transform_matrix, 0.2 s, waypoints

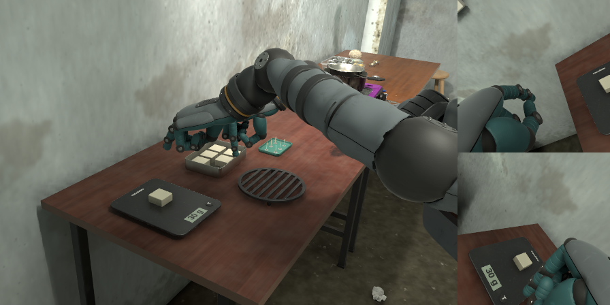R 346 -410 167, 19 -1 -98, 96 -21 19, 0, tips 21 44 80, 18 48 125, 6 44 74, -10 40 66, -22 39 60. L 468 -235 239, 10 -11 -99, -82 56 -14, 0, tips 33 -78 95, 29 -110 121, 5 -40 64, -10 -38 59, -22 -38 55. Camera 580 417 563, -23 -88 -42, -97 23 4
right matrix: 0.212 0.958 0.194 0.346 0.977 -0.215 -0.006 -0.410 0.036 0.190 -0.981 0.167; gripper: 0.000; thumb: 0.021 0.044 0.080; index: 0.018 0.048 0.125; middle: 0.006 0.044 0.074; ring: -0.010 0.040 0.066; little: -0.022 0.039 0.060
left matrix: -0.567 -0.818 0.100 0.468 -0.823 0.557 -0.107 -0.235 0.032 -0.143 -0.989 0.239; gripper: 0.000; thumb: 0.033 -0.078 0.095; index: 0.029 -0.110 0.121; middle: 0.005 -0.040 0.064; ring: -0.010 -0.038 0.059; little: -0.022 -0.038 0.055

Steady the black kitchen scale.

right matrix: 0.261 0.935 0.238 0.364 0.964 -0.266 -0.013 -0.419 0.051 0.233 -0.971 0.154; middle: 0.006 0.044 0.075
left matrix: -0.687 -0.717 0.117 0.463 -0.726 0.671 -0.151 -0.263 0.030 -0.189 -0.982 0.195; little: -0.021 -0.038 0.055
